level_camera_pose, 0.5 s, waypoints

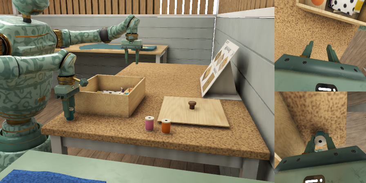R -272 369 935, 1 100 -1, -24 0 -97, 33. L -29 240 1373, 0 100 0, -97 0 24, 46. Base. Camera 1202, 0 29 96, 100 0 0
R432592484501600499476500403033 L493560593500600500403500524046 B500500500

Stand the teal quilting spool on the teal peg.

R432582484501600499476500403029
